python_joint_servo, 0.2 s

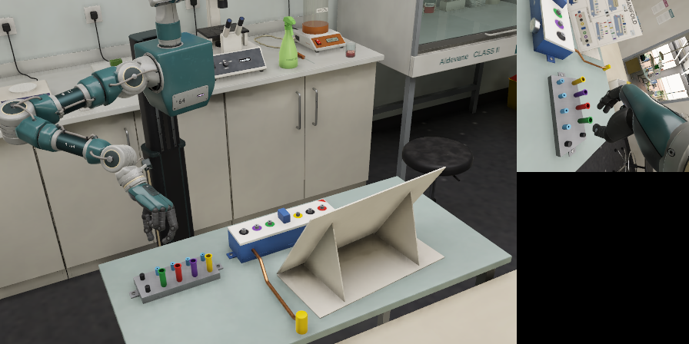R joints 24 87 -37 119 55 -40 7, 498 -342 142, 26 -26 -93, 84 53 8, 30, tips 15 24 125, 24 69 126, 6 69 125, -10 40 66, -22 39 59. Torso joints 750. Base. Camera 1572 -827 968, -70 52 -49, 62 79 -4
arm.servo_j([0.427, 1.510, -0.645, 2.083, 0.955, -0.701, 0.128])
arm.gripper.move(0.030)
arm.move_thumb(0.015, 0.024, 0.125)
arm.move_index(0.024, 0.069, 0.126)
arm.move_middle(0.006, 0.069, 0.125)
arm.move_ring(-0.010, 0.040, 0.066)
arm.move_little(-0.022, 0.039, 0.059)
torso.move(0.750)
base.move(0.000, 0.000, 0.000)

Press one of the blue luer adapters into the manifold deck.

arm.servo_j([0.453, 1.444, -0.666, 2.045, 1.155, -0.669, -0.256])
arm.move_middle(0.006, 0.070, 0.125)
arm.move_little(-0.021, 0.039, 0.060)
